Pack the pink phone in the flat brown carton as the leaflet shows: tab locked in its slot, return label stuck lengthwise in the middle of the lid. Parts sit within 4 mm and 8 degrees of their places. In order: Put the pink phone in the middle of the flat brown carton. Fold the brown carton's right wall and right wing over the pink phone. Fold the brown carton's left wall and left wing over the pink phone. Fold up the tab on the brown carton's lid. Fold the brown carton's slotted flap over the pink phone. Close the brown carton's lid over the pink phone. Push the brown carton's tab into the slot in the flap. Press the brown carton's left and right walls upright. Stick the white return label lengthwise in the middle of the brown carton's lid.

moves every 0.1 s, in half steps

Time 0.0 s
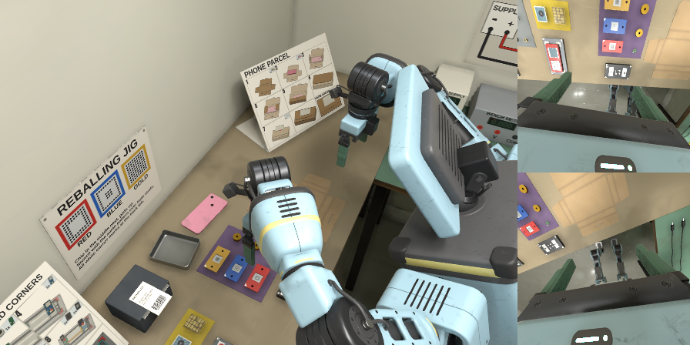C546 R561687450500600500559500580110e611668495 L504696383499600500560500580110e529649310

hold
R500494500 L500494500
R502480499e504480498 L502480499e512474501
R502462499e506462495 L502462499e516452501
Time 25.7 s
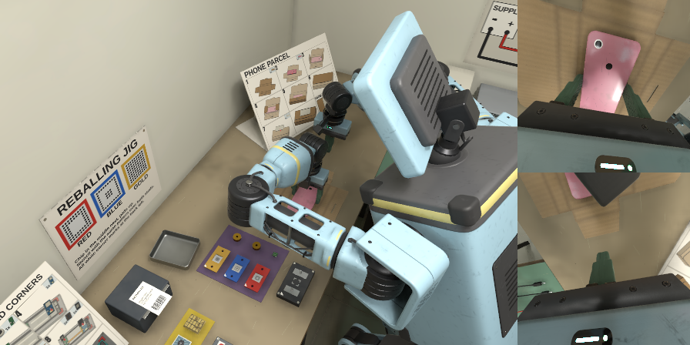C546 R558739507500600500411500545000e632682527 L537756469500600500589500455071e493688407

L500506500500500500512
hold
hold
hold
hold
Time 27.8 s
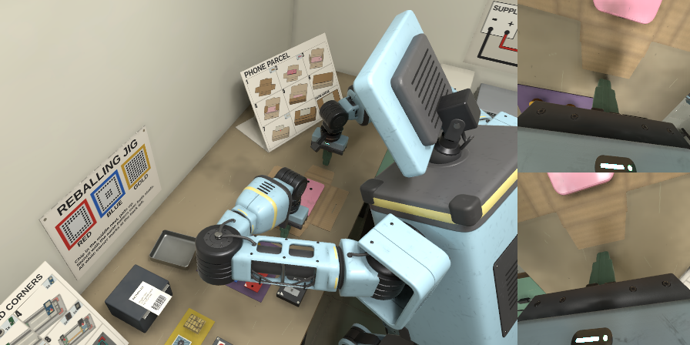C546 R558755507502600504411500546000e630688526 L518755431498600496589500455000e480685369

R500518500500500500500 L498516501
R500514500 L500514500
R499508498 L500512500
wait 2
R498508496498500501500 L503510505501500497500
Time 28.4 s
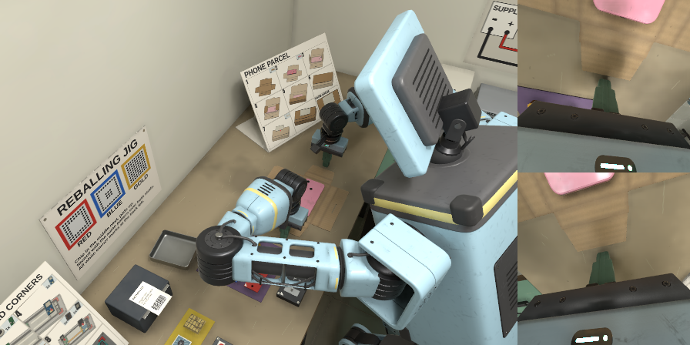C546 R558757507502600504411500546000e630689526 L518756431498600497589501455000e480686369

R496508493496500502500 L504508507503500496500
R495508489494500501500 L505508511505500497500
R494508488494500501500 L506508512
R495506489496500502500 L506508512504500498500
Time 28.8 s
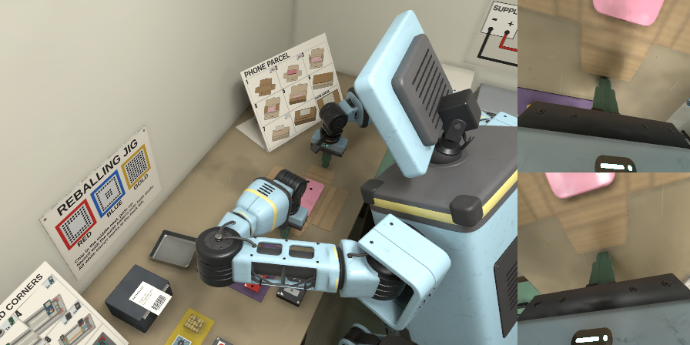C546 R558757506501600502411500546000e630690526 L519756431498600498589501455000e480686368

R495506489496500502500 L506508512503500496500
R495506491 L506508512
R496506493 L505508513504500498500
R496506493 L504508512
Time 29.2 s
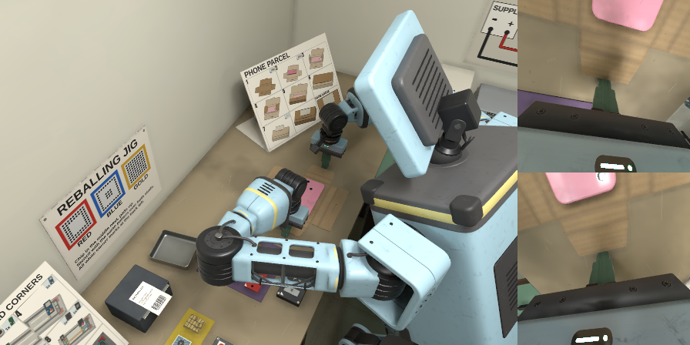C546 R557757505500600501411500546000e630690526 L520756433499600499589500455000e480687369

R495506491 L503508510
hold
hold
R495500491
R495492491 L503506505
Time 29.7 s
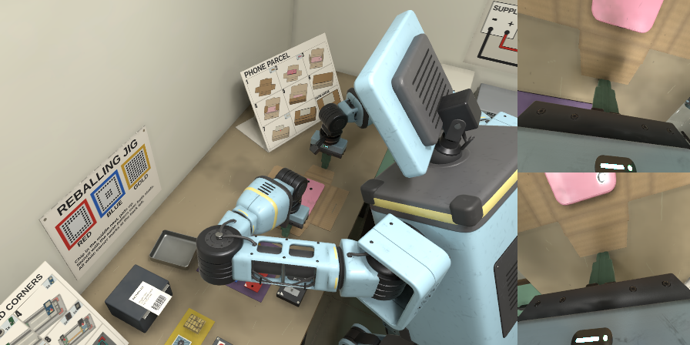C546 R557757505501600501412500547000e630690526 L520756433499600499589500455000e480687370

R495484489
R493478486
R489474483
R486474478496498502500
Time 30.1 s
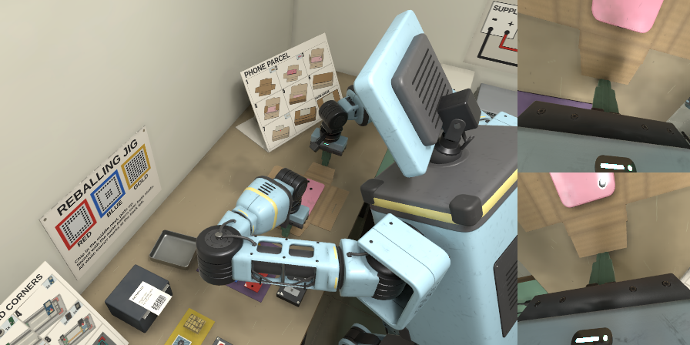C546 R557753504501600501412500547000e629688525 L520756433499600499589500455000e480687369

R484480470
R484486468
R481494463
R477502460e467496488
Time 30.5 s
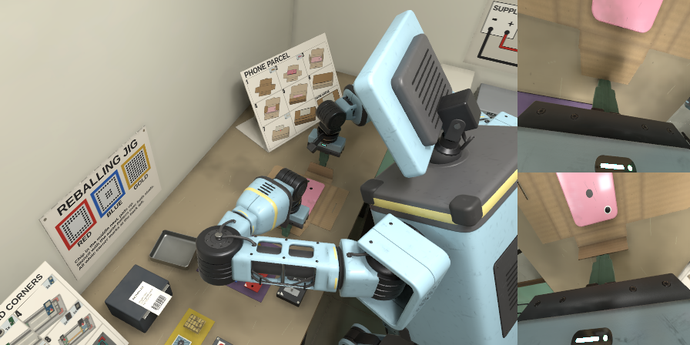C546 R553749497500600500411500546000e625687524 L520756433500600500589500455000e480687369

R480516465
R486524473
R493528486
R497524495
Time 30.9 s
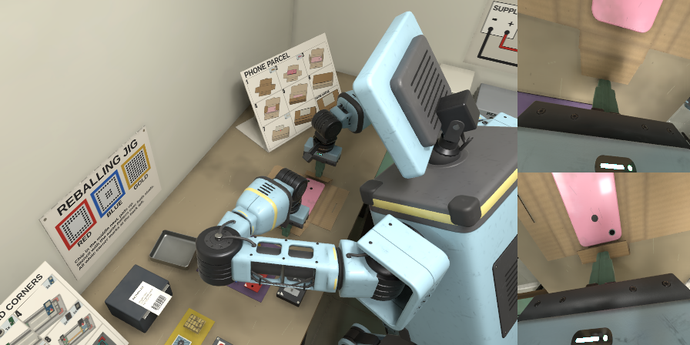C546 R550754491500600500411500546000e620689522 L520756433500600500589500455000e480687369

R505502509
R511482521
R517484536
R519500542
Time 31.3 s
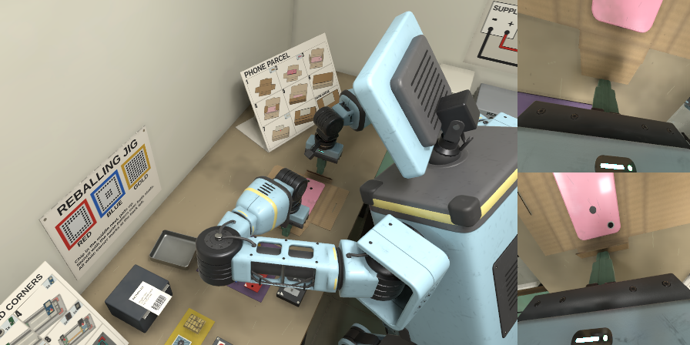C546 R552752494500600500411500546000e623688523 L520756433500600500589500455000e480687369

R514520527
R504532507
R493524486
R486508478
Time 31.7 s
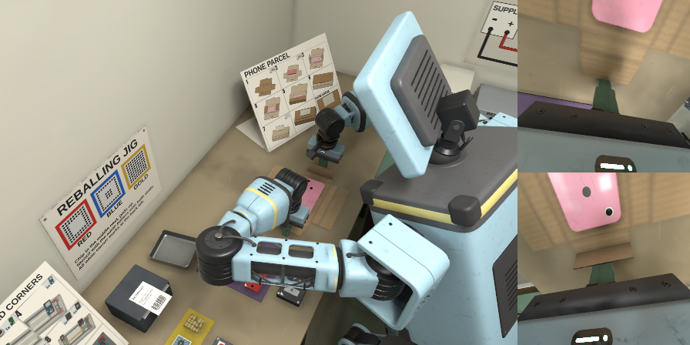C546 R554757498500600500411500546000e625691524 L520756433500600500589500455000e480687369

R488496481
R491490482e489488497
R490484480 Le500496504
R488484477
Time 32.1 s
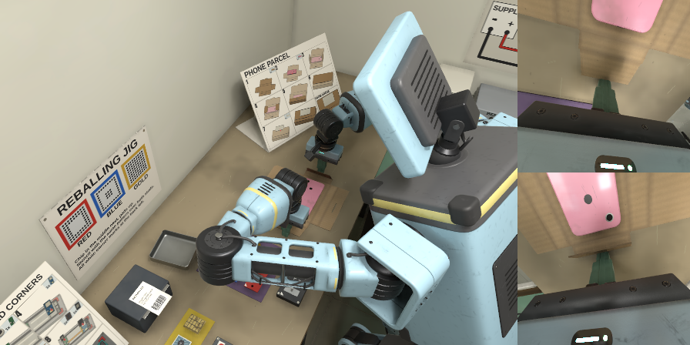C546 R553756496501600502411500546000e622689523 L520756433499600500589500455000e480687369

R486490469
R483498464
R484504470
R487504480
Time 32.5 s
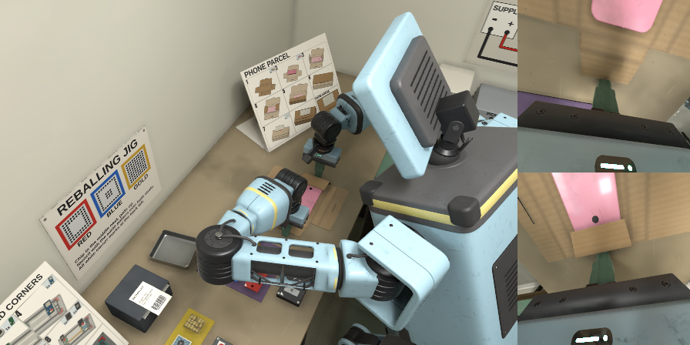C546 R550754490501600501411500546000e619689521 L520756433500600500589500455000e480686369

R498490496
R506472512
R505462509
R496468493
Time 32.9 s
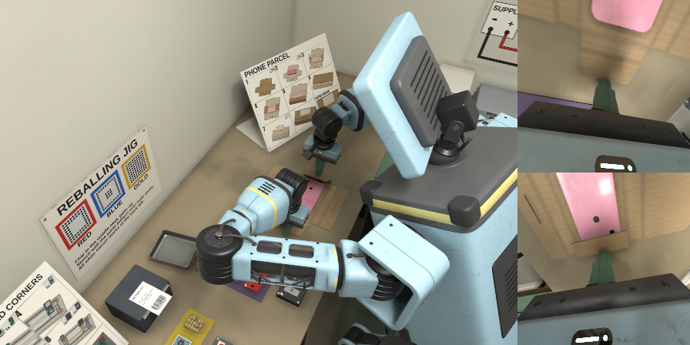C546 R550750491500600500411500546000e619687522 L520756433500600500589500455000e480686370

R489490483
R489514483
R494530488
R497528495
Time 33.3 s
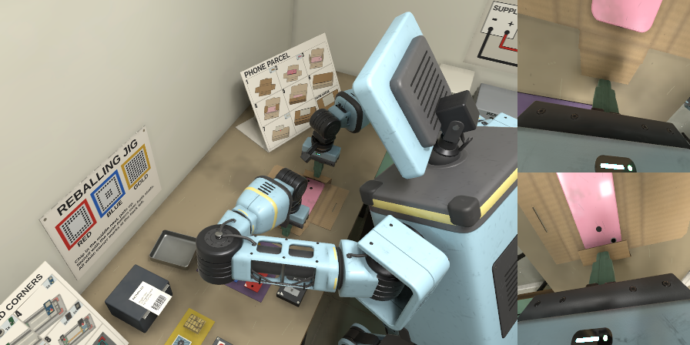C546 R548750487500600500411500546000e617688520 L520756433500600500589500455000e480686370

R502500504e503494501
R505476513e509480504
R514476531e524484512
R523496544e536496517
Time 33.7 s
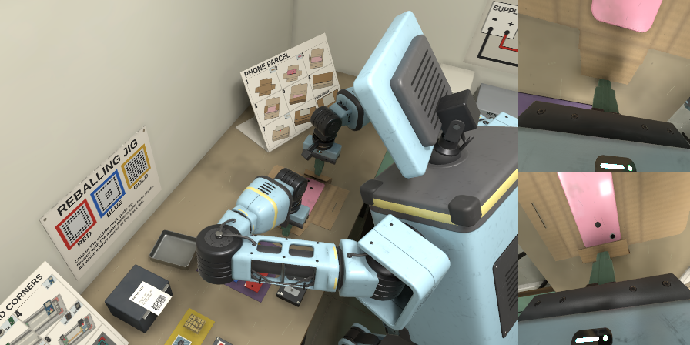C546 R550748490500600500411500546000e619686522 L520756433500600501589500455000e480686370

R518524536
R506544517
R497544495
R490530480
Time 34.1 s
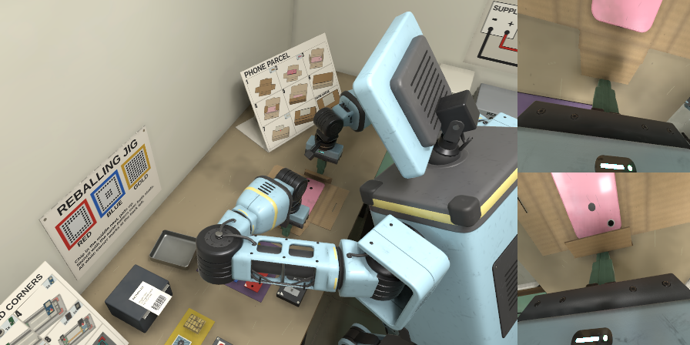C546 R552754495500600500411500546000e622690523 L520756433500600500589500455000e480686370

R489518479
R492510484
L499500503
L501492506
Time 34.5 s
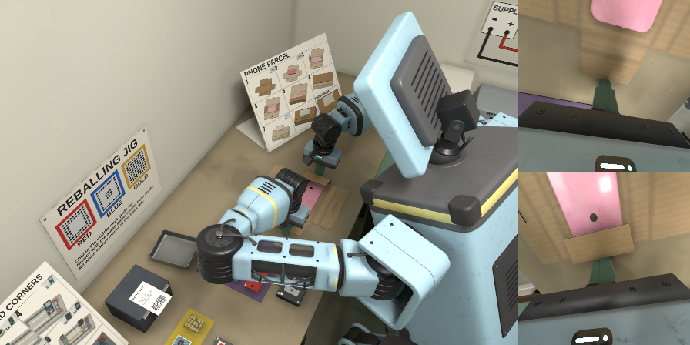C546 R551757492501600501411500546000e620691522 L520756433500600500589500455000e480686370

R495504491 L504484507
L505476511
L506474517
L508474520
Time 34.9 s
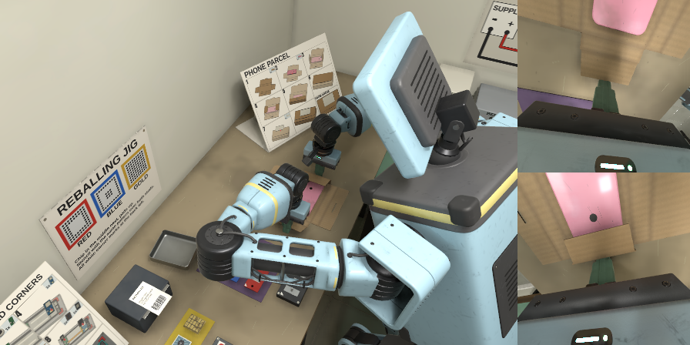C546 R550757492501600501411500546000e619691522 L520753434499600499589500455000e480684371

L512478528
L515484533
L519494537
L521504541
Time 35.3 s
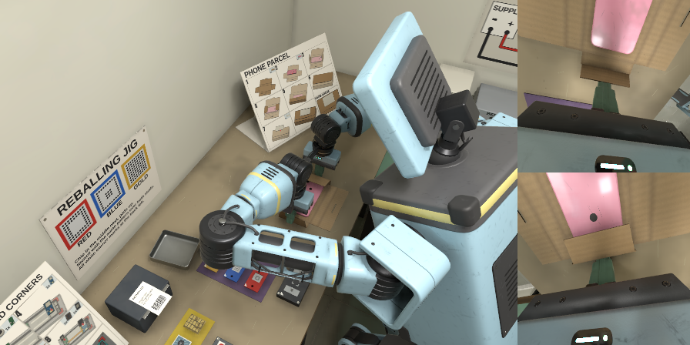C546 R550757491500600501411500546000e619691522 L523749440500600500589500455000e481683378

L518516536
L512524528
L508528516
L503524505e502504508
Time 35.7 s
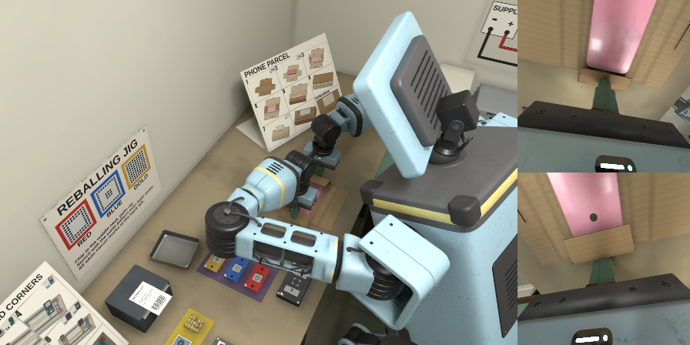C546 R550757491500600500411500546000e619691522 L527753447500600500589500455000e483686385

L496502493
L487482480
L482484464
L479498459
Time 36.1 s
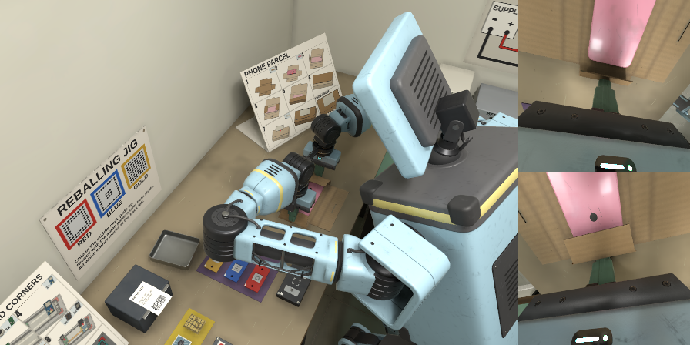C546 R550757491500600500411500546000e619691522 L525752444500600500589500455000e481684380

L486520473
L497532495
L507524514
L512508523
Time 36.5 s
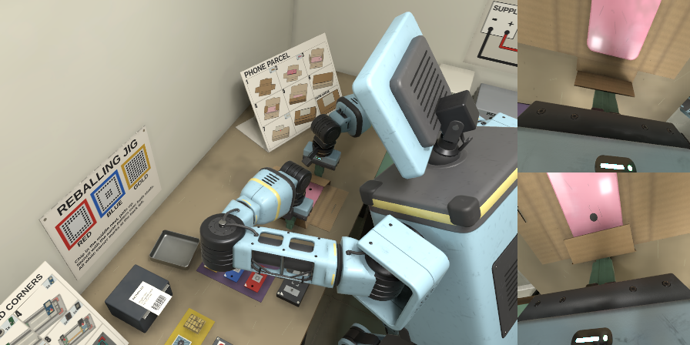C546 R550757491500600500411500546000e619691522 L523756440500600500589500455000e481687378

L508496520
L506490517
L506484517
L510484520
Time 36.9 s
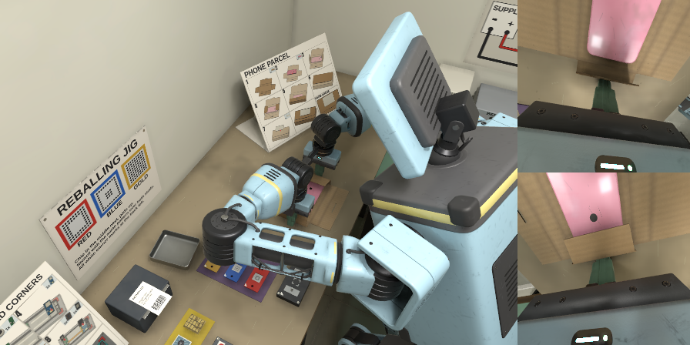C546 R550757492501600501411500546000e620691522 L524755442499600499589500455000e482686381

L515488528
L518494536
L517504534
L512506523
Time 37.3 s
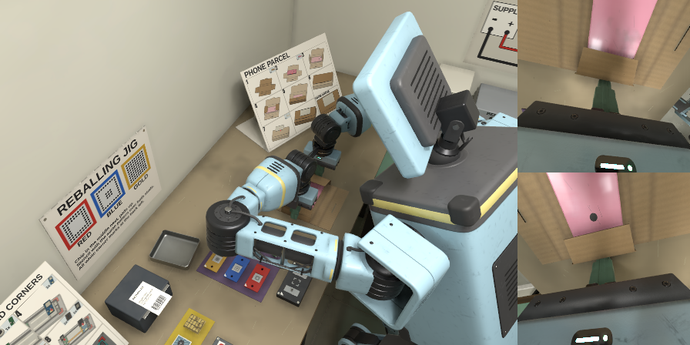C546 R550757491501600501411500546000e619691522 L527753447500600499589500455000e483686386

L500488504e500488500
L491472487
L492476484
hold
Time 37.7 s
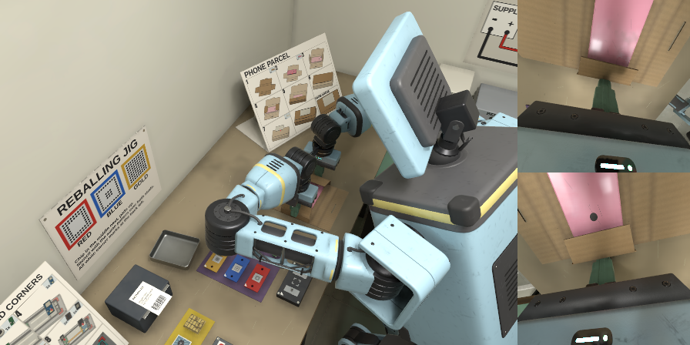C546 R550757491500600500411500546000e619691522 L526750447500600500589500455000e483683384

L500498500
hold
hold
hold
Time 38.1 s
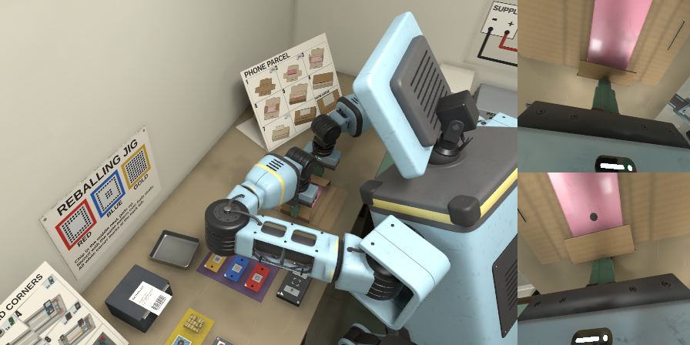C546 R550757491500600500411500546000e619691522 L527749447500600500589500455000e483683384

hold
L504486507
L508476516
L508490520
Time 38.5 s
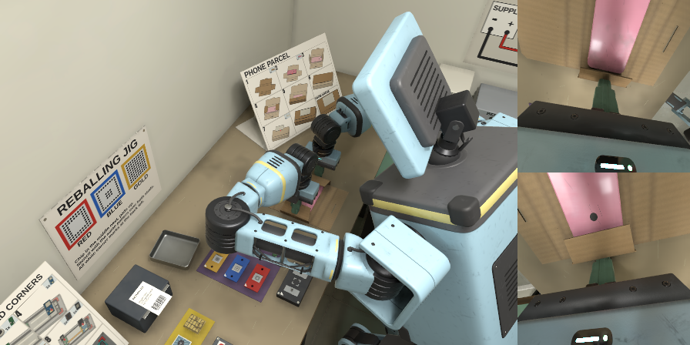C546 R550757491500600500411500546000e619691522 L527747448500600500589500455000e483682386

R500502500 L507514519
R503500505 L505528511
R505496511 L502528504
R509482518 L498502496
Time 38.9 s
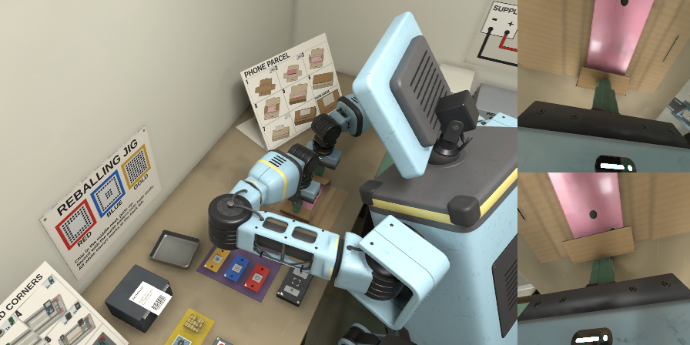C546 R551757492500600500411500546000e620691522 L528751451500600500589500455000e484684389

R507464519 L495472491
R503442510 L490458480
R500432500e503460501 L486460473e492472471
R498454496 L491476482
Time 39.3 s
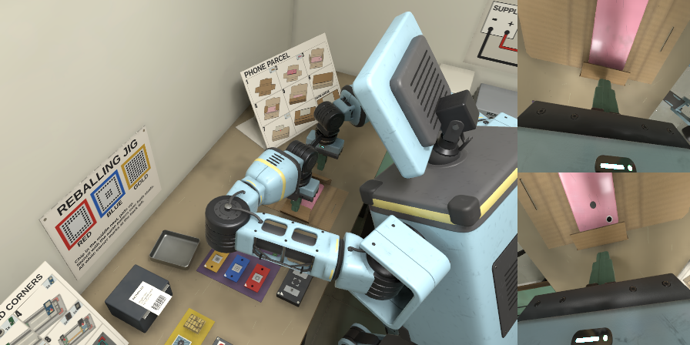C546 R552748494500600500411500546000e622685523 L527745448500600500589500455000e483680384

hold
hold
R501500502 L500500500
R503498496 L498500501500500500528
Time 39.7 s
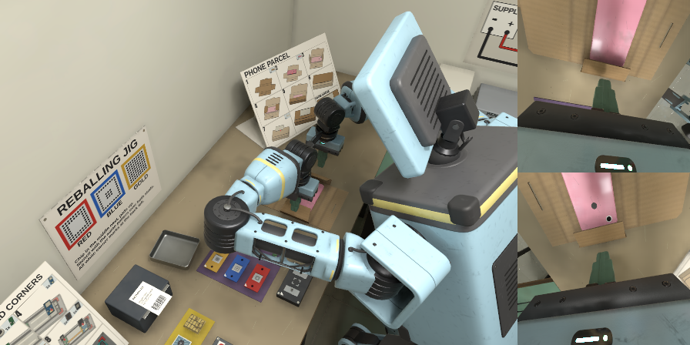C546 R551744494500600500411500546000e622684523 L526743446500600500589500455000e482680384

R511498486 L488498508
R521498471 L474498520
R539498449 L454498537
R550498427 L438500550
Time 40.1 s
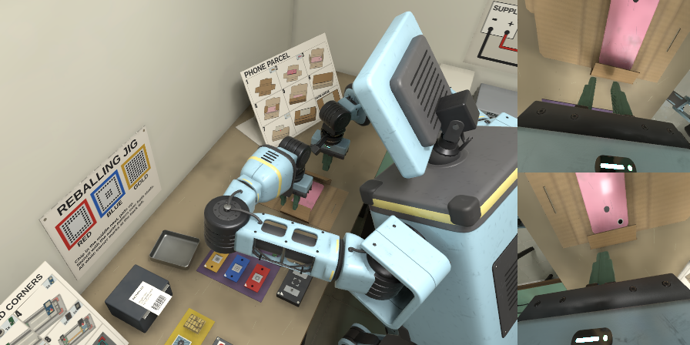C546 R556743487500600500411500546000e624684524 L521742451500600500589500455028e483680384

R551502411e491496496 L435500561
R543508401499502498500e474498489 L436504569499500498500
R532518396498502496500e453506479 L446508579498502496500
R522526399497502495500 L460514588498502496500
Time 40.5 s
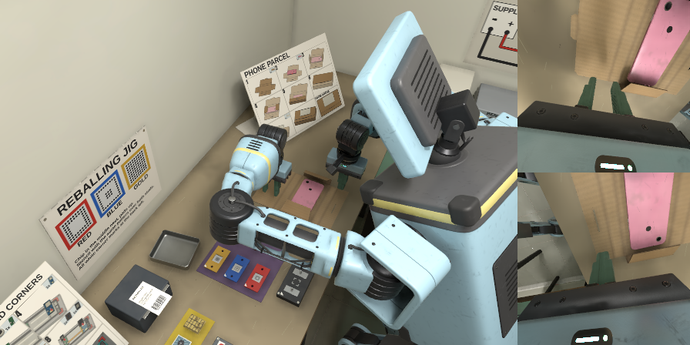C546 R565745467501600500412501547000e618684521 L507743465502600499589498455028e485682392

R513534417 L473520591498502496500e538512577
R509536439496500497500 L478522588498500496500
R507534465 L486530573498500496500
R502528486 L492538549
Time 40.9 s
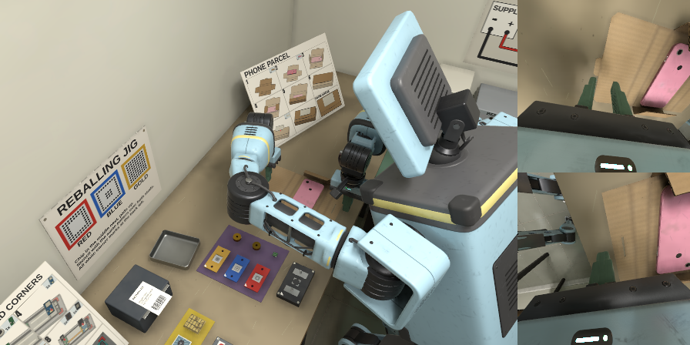C546 R568752453503600498412504547000e610689516 L502748483506600496589493454028e494686409

R501516497 L494534528
R500506500 L498528510502500499500
R500508500 L501520502
R500514500 L500518500
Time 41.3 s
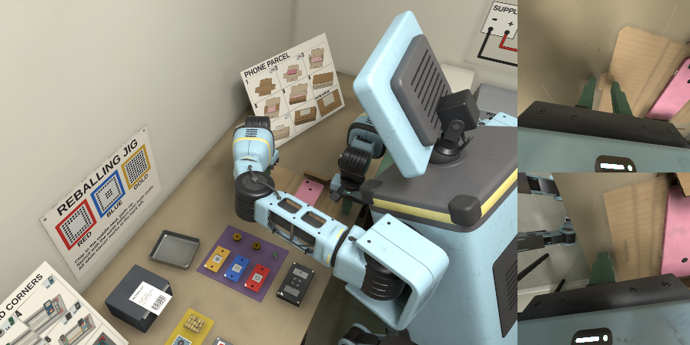C546 R568755452503600498412504547000e610691516 L502754486507600497589493454028e497690412

R500516500 L500516500
R498514501 L500514500
hold
hold
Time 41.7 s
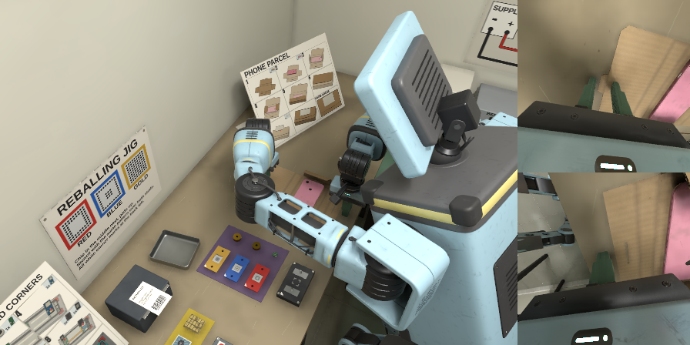C546 R568757452503600498412503547000e610692516 L502756486506600497589493454028e497691412

R496508502 L502508499
R495508503 L505506497
R493508504 L507506496
R489508505 L509506495
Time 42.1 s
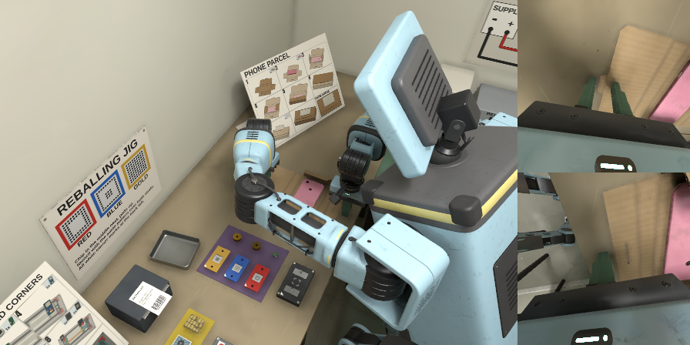C546 R568757452504600498412504547000e609692516 L502756486506600498589494454028e497691412

R488508506 L509506495
R486508507 L509506495
R486508507 L509506495
R486508507 L511506495
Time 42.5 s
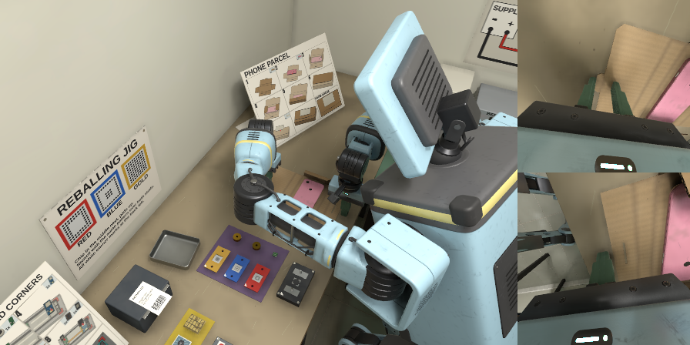C546 R567757453504600498412505547000e609692516 L503756486505600498589494454029e496691411

R486508507 L514506493
L516506492
R488508506 L512502494494502488500
L511498495486502478500
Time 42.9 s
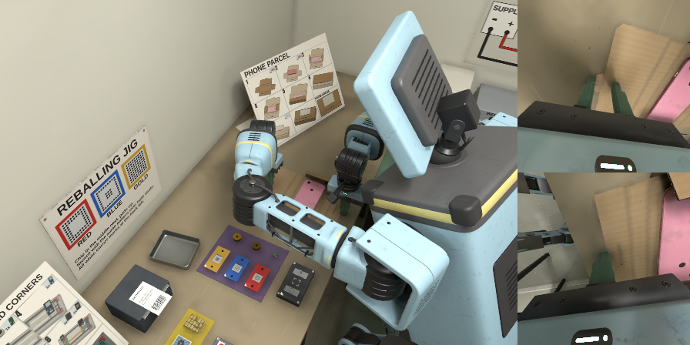C546 R566757453505600498412505547000e609692516 L505756485506600498589494454030e496691410

L512498496
hold
L512502496502502504500e495490494
L512502496506502512500e489484488
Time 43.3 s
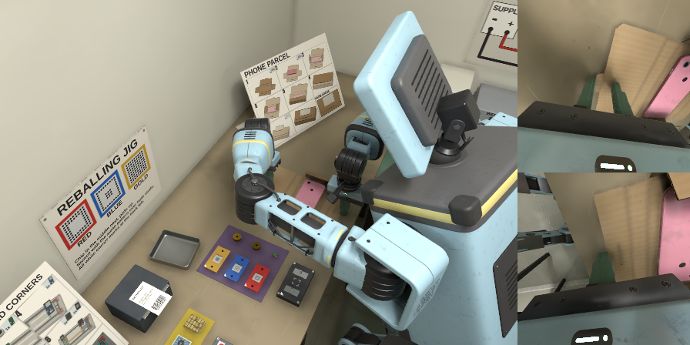C546 R566757453505600497412506547000e609692516 L505755485511599494588488454030e497691412

L512502496508500516500e488486486
L512502496508500516500
R489508505 L512502496509502518500
L512502496509502518500
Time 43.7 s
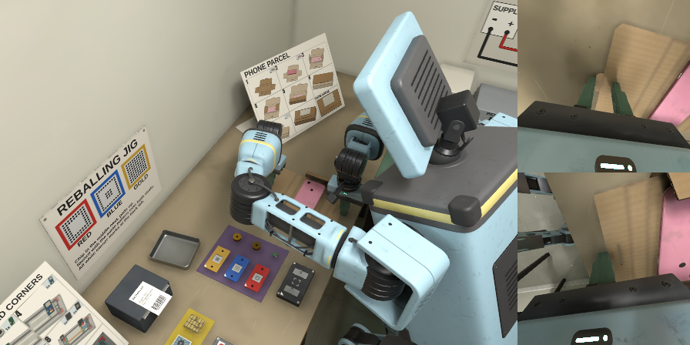C546 R566757453505600498412505547000e609692516 L506755484496600502589505454028e494688409

R491508505 L504498498507500514500
R493508504 L500498500505500509500
L500498500503500505500
L504500498500500500500
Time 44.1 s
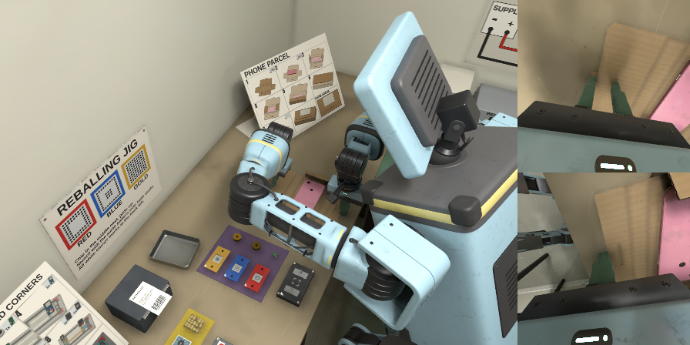C546 R566757453504600498412505547000e609692516 L507755484487599507588514454028e494686408

L505500497496500493500
L505502497493500486500
L504508498491500482500
L504512498492500484500
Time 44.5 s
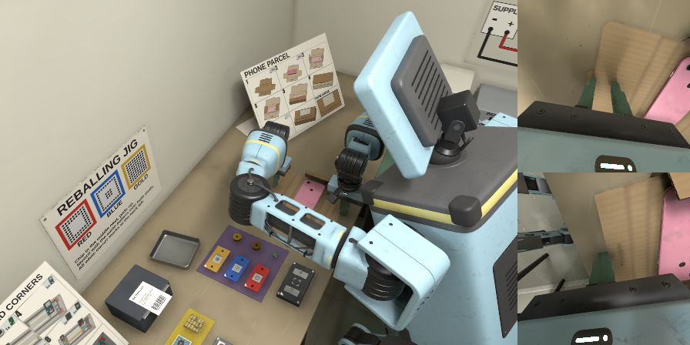C546 R566757453504600498412504547000e609692516 L508755483496600502589505454028e494688408

L502508499495500491500
L500504500498500496500
hold
L498502501
L498500501
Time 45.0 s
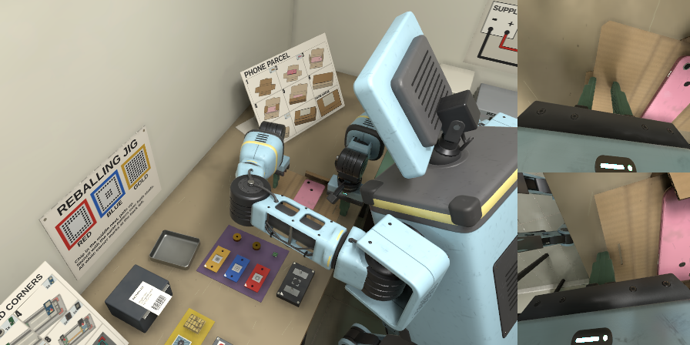C546 R566757453504600498412504547000e609692516 L508756483500600500589500454028e494689408

R496506502 L496488502
R500504500 L495476503
L482478509496500493500e505486506
L470488516494500488500
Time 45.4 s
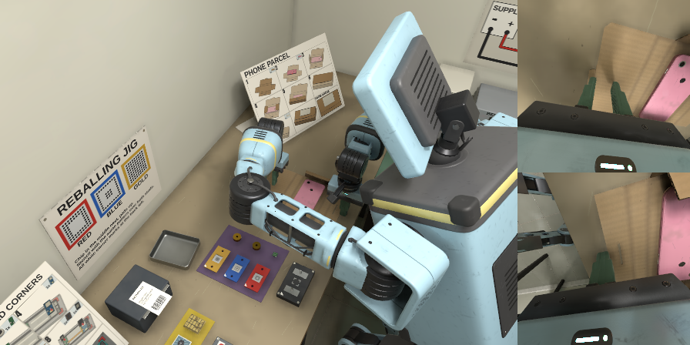C546 R566757453503600498412504547000e609692516 L507752484502600499589498454028e494687409

R505504497 L468502516495500491500
R509504495 L475516513
L484520508
R509504495 L496518505500500500500
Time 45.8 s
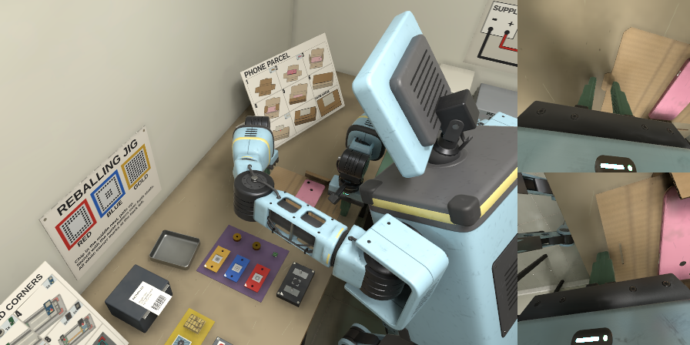C546 R567757453502600499412503547000e609692516 L501754487506600497588493454028e497689412

L500514500
L500510500
L502506499
L504506498
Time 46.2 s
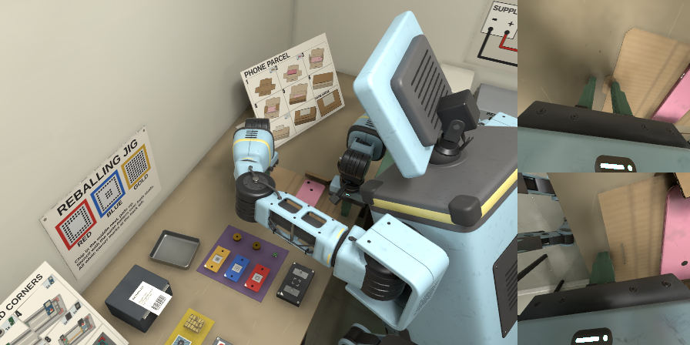C546 R567757453502600499412503547000e609692516 L501756487506600497588493454028e497690412

hold
hold
R500506500 L505506497
R498508501 L509506495
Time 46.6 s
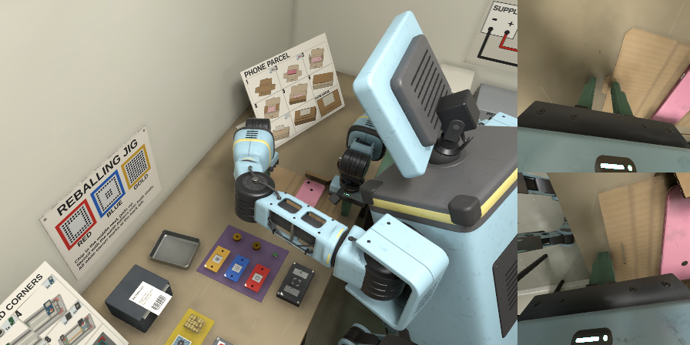C546 R567757453503600499412503547000e609692516 L501756487505600498589494454029e497690412

R495508503 L511506495
R493508504 L509506495
R492508506 L509506495
R490508507 L509506495
